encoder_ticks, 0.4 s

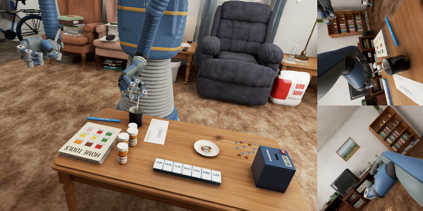R joints 98 22 3 96 -39 88 74, 770 -287 383, 59 80 -10, 80 -57 18, 20, tips 29 43 176, 31 107 178, 11 70 120, -18 65 107. L joints 88 -14 22 103 25 90 -87, 611 97 176, 61 64 -47, -72 70 0, 0, tips 30 -61 176, 34 -85 178, 11 -72 101, -19 -69 90. Torso joints 212. Camera 1558 374 671, -87 -15 -47, -22 97 8
3158,2299,2082,3146,1606,3048,2886,20,29,43,176,31,107,178,11,70,120,-18,65,107,3052,1885,2299,3221,2332,3077,1053,0,30,-61,176,34,-85,178,11,-72,101,-19,-69,90,212

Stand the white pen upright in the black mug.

3159,2299,2081,3146,1605,3048,2887,20,29,43,176,31,107,178,11,70,119,-19,65,107,2977,1929,2313,3164,2258,3084,1010,0,31,-69,172,35,-76,174,11,-71,101,-19,-69,90,211
